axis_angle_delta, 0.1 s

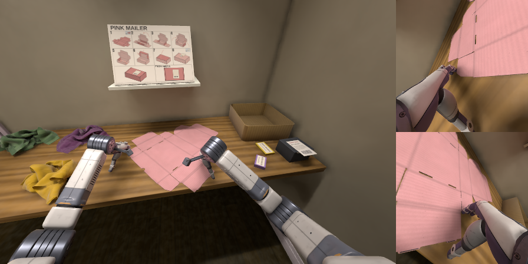R 566 -142 838, -3 -21 -98, 99 13 -6, 96, tips 15 -12 123, 19 96 126, 4 106 125, -12 107 121, -28 103 103. L 715 310 819, 5 31 -95, -97 23 2, 96, tips 15 36 106, 21 -130 107, 4 -130 108, -13 -131 104, -30 -123 86. Base. Camera 137 -16 1338, 82 -14 -55, -17 -98 0

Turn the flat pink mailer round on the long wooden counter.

right position: -0.2 0.8 -0.3; rotation: -0.18 0.81 0.56 1.2; thumb: 0.0 0.0 0.0; index: 0.3 -0.6 0.2; middle: 0.0 -0.1 0.1; ring: 0.0 0.0 0.0; little: 0.0 0.2 0.0
left position: -3.5 2.3 -0.1; rotation: 0.01 0.35 -0.94 1.5; thumb: 0.0 0.0 0.0; index: 0.0 0.2 0.2; middle: 0.0 0.0 0.1; ring: 0.0 0.0 0.0; little: 0.0 -0.2 -0.2
base: 0.0 0.0 0.0
